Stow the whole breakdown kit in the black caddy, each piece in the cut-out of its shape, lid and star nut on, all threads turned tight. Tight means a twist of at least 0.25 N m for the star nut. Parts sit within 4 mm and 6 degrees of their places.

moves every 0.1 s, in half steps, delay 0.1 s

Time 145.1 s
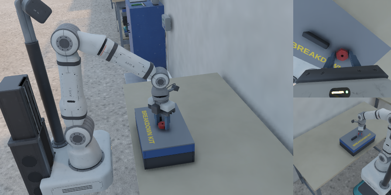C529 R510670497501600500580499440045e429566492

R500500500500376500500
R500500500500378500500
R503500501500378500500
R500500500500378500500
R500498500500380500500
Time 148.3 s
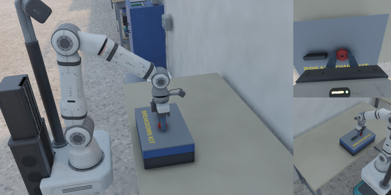C529 R510671497501600500506500400035e429566492

R500500500500616500500
R500500500500616500500
R500500500500614500500
R500500500500614500500
R500500500500614500500
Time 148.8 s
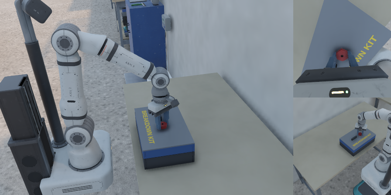C529 R510671497501600500419501441035e429566492

R500500500500614500500
R500500500500614500500
R500500500500616500500
R500500500500612500500
R500500500500596500500
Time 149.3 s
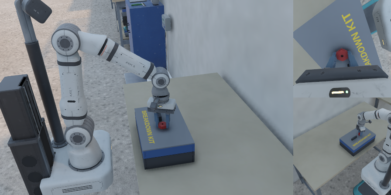C529 R510671497501600500407501537035e429566492

R500500500500574500510
R500500500500548500500
R500500500500526500500
R500500500500510500500
hold
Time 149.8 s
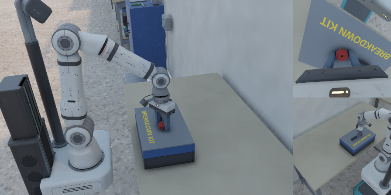C529 R510671497501600500435501576045e429567492

hold
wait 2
R500500500500472500500
R500500500500440500500
R500500500500408500500
R498498501500390500500
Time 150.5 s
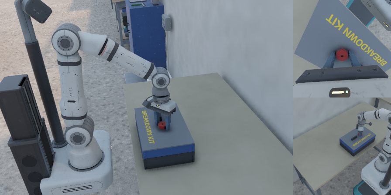C529 R510671497501600500417501556045e429567492

R498498501500380500500
R498500501500378500500
R500500500500378500500
R499500498500378500500
R499500498498376501500
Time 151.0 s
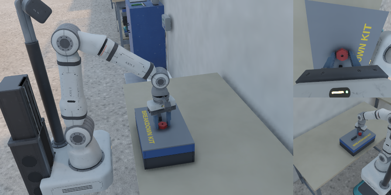C529 R510671497502600500410501456045e429566492

R499500498498376501500
R500500500500378500500
R500500500500378500500
R500500500500378500500
R500500500498376501500
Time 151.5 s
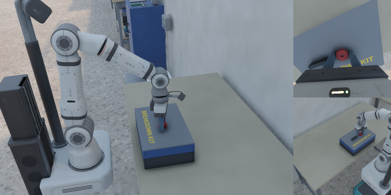C529 R510671497502600500496500400045e429566492

R501500497498376501500
R501500497500378500500
R502500499500378500500
R500498500500378500500
R500498500498376501500
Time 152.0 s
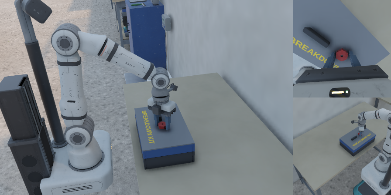C529 R510671497501600500586499449045e429566492

R500500500500376500500
R501500502500378500500
R500500500500378500500
R500500500500378500500
R500500500500380500500
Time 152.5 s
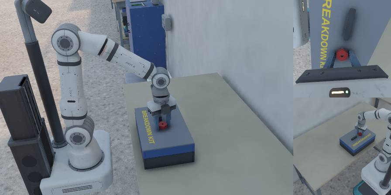C529 R510671497501600500586499552045e429566492

R501500502500392500500
R501500502500408500479
R500500500500440500500
R500498500500470500500
hold
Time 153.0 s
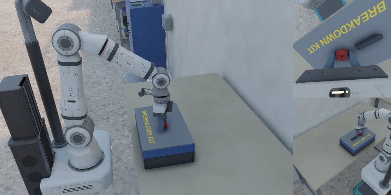C529 R510671497501600500526500597038e429567492

hold
hold
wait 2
R500500500500526500500
R500500500500556500500
R500500500500586500500
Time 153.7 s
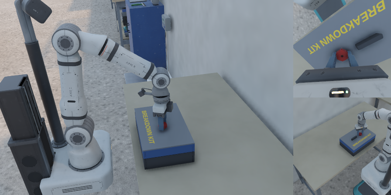C529 R510671497501600500535500594035e429567492

R500500500500604500500
R500500500500612500500
R500500500499614498500
R500500500499614498500
R500500500500614500500
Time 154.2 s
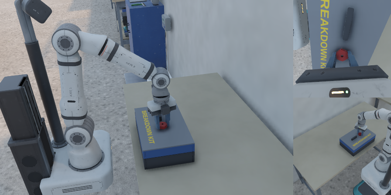C529 R510671497501600500596499529035e429567492

R500500500499614498500
R500500500499614498500
R500500500500616500500
R500500500500616500500
R500500500499614498500
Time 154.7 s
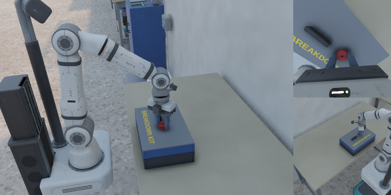C529 R510671497501600500576500435035e429567492

R500500500499614498500
R500500500500614500500
R500500500500616500500
R500500500500614500500
R500500500500614500500
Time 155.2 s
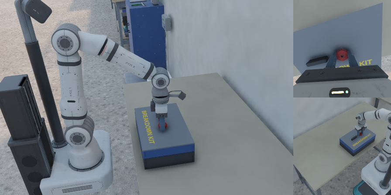C529 R510671497501600500486501401035e429566492

R500500500500614500500
R500500500500616500500
R500500500500616500500
R500500500500614500500
R500500500500614500500
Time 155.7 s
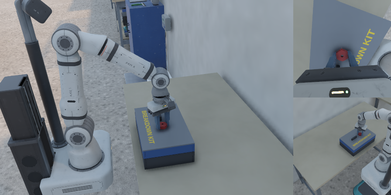C529 R510671497501600500409501459035e429566492

R500500500500614500500
R500500500500616500500
R500500500500612500500
R500500500500596500500
R500500500500574500510
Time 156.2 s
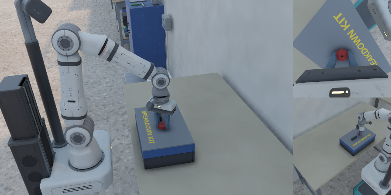C529 R510671497501600500415501553035e429567492

R500500500500548500500
R500500500500526500500
R500498500500510500500
hold
hold
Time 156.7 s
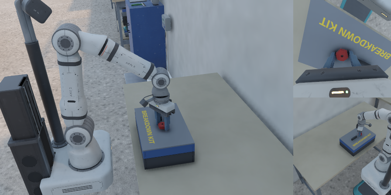C529 R510671497501600500435501576045e429567492

R500500500500500500500
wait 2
R500500500500472500500
R500500500500440500500
R500500500500408500500
R500500500500390500500
R498500501500380500500
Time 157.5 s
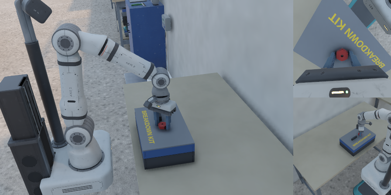C529 R510671497501600500412501548045e429567492

R498500501500378500500
R500500500500376500500
R499500498500376500500
R499500498500378500500
R499498498500378500500
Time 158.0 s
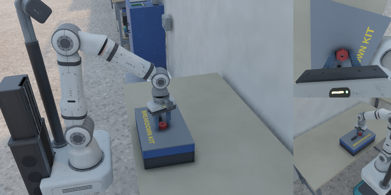C529 R510671497501600500416501446045e429566492

R500498500498378501500
R500500500498376501500
R500500500500376500500
R499500498500378500500
R499500498500378500500
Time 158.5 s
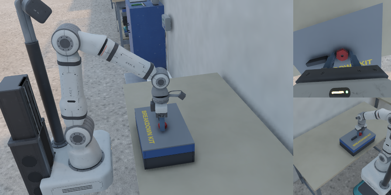C529 R510671497501600500507500400045e429566492

R500500500500378500500
R502500499500378500500
R502500499500376500500
R500500500498376501500
R501500502500378500500
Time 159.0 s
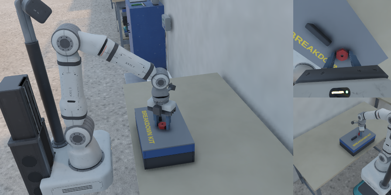C529 R510671497501600500591499459045e429566492

R501500502500378500500
R502500499500378500500
R500498500499376498500
R500498500500378500500
R500500500500392500500
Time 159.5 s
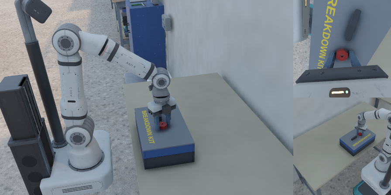C529 R510671497501600500580499560045e429567492

R500502500500410500478
R500500500500442500500
R500498500500470500500
hold
hold
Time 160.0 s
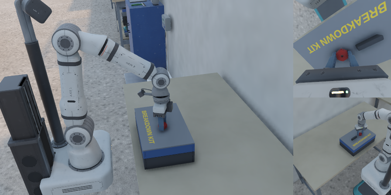C529 R510671497501600500525500597036e429567492

hold
hold
hold
R500500500500526500500
R500500500500554500500
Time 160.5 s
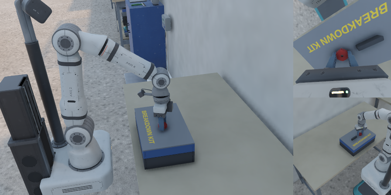C529 R510671497501600500524500597035e429567492

R500500500500582500500
R500500500500600500500
R500500500500608500500
R500500500500610500500
R500500500500610500500
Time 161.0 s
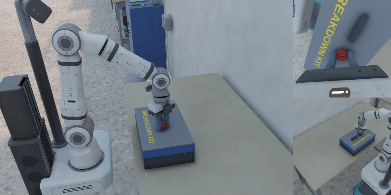C529 R510671497501600500581499558035e430567492

R500500500500610500500
R500500500499610498500
R500500500499610498500
R500500500500612500500
R500500500500612500500
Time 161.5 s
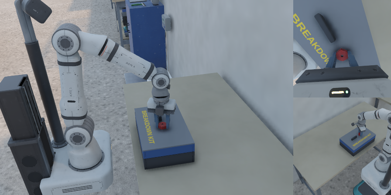C529 R510671497501600500594499466035e429567492

R500500500499610498500
R500500500499610498500
R500500500500610500500
R500500500500610500500
R500500500499610498500
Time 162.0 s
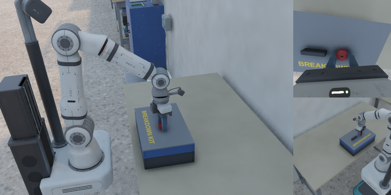C529 R510671497501600500525500403035e429567492

R500500500500610500500
R500500500500612500500
R500500500500610500500
R500500500500608500500
R500500500500602500500
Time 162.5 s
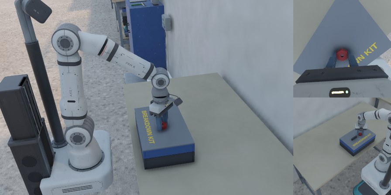C529 R510671497501600500435501424035e429566492

R500500500500586500500
R500500500500570500500
R500500500500560500500
R500500500500558500500
R500500500500556500500
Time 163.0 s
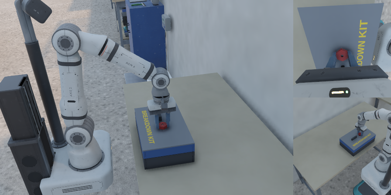C529 R510671497501600500401501486035e429567492

R500500500500558500500
R500500500500558500500
R500500500500558500500
R500500500500546500500
R500500500500494500500
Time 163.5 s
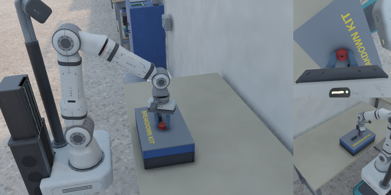C529 R510671497501600500406501533035e429567492

hold
hold
hold
hold
R500500500500512500500
R500500500500526500500
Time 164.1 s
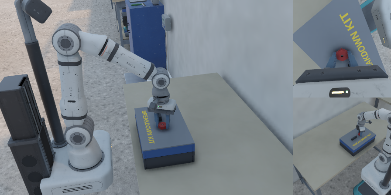C529 R510671497501600500405501532035e430567492

R500500500500528500500
hold
hold
hold
R500500500500506500515
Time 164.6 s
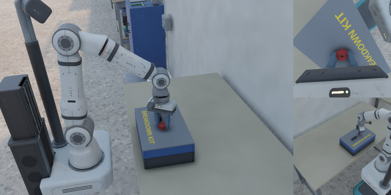C529 R510671497501600500409501542035e430567492

hold
hold
hold
hold
R500500500500500500500
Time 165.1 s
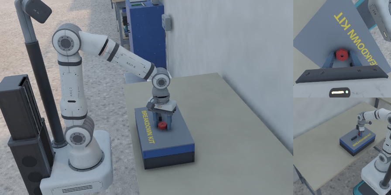C529 R510671497501600500410501544050e430567492

hold
hold
R500478500
R500458500
R507444500499496498500
R519444500498488494500
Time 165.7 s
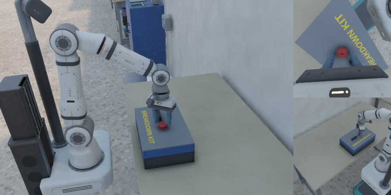C529 R510666497501600500410501544050e427566492

R529444500497470488500
R533444500495454484500
R536444500493444478500
R539446501492440477500
R535448503493442478500
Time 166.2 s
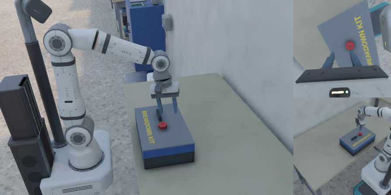C529 R518652497515599498402515511050e422566492

R535448503494448480500
R532454501496462486500
R524460501496478491500
R516476502499490496500
hold
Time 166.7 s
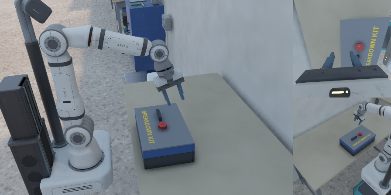C529 R526640498528596501407527477050e419566491

hold
hold
hold
hold
hold
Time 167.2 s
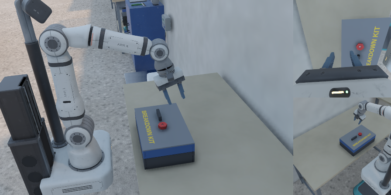C529 R526640498528596502407528476050e419566491

hold
hold
hold
hold
hold
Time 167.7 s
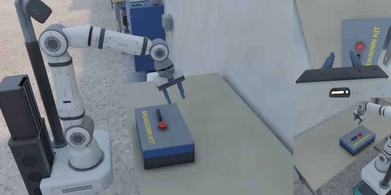C529 R526640498528596502407527476050e418566491

done
